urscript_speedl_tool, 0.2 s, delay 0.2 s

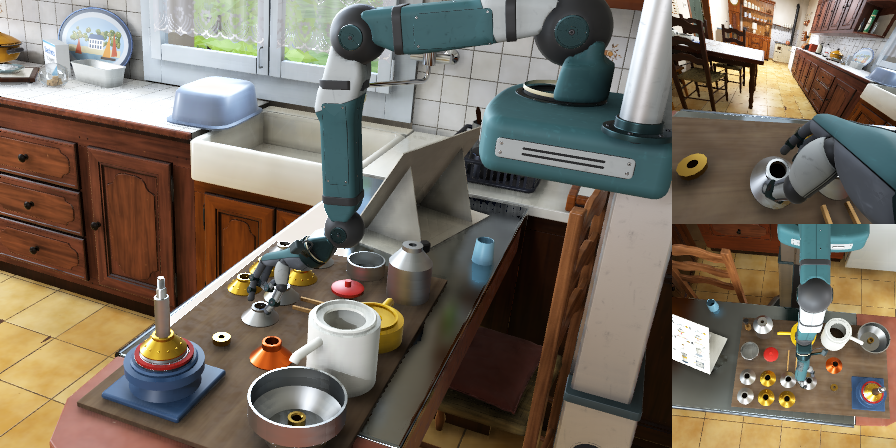R -111 704 1239, -36 88 -30, -63 0 78, 28, tips 15 17 124, 16 77 125, 6 44 74. Camera 750, 2 39 92, 100 -6 0

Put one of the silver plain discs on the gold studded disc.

speedl(in_tool([0.000, 0.000, 0.000, 0.00, 0.00, 0.00]), a=5)
rq_move(201)
set_thumb([0.000, 0.013, 0.000])
set_index([0.000, -0.007, 0.000])
set_middle([0.000, 0.000, 0.000])
